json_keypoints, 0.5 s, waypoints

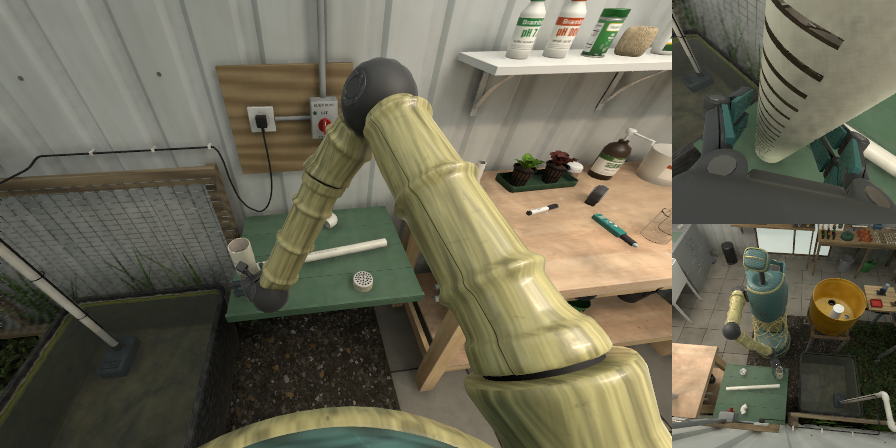R 693 178 811, 72 39 -57, 48 -88 0, 84. Base. Head -9 41. Camera 134 -13 1496, 74 -11 -66, -15 -99 0
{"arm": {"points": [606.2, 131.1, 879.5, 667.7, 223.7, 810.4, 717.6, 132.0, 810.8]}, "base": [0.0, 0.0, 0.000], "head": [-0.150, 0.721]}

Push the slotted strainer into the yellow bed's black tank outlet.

{"arm": {"points": [606.0, 131.7, 879.7, 676.5, 207.7, 810.3, 708.5, 147.8, 810.5]}, "base": [0.1, 0.0, 0.000], "head": [-0.133, 0.723]}
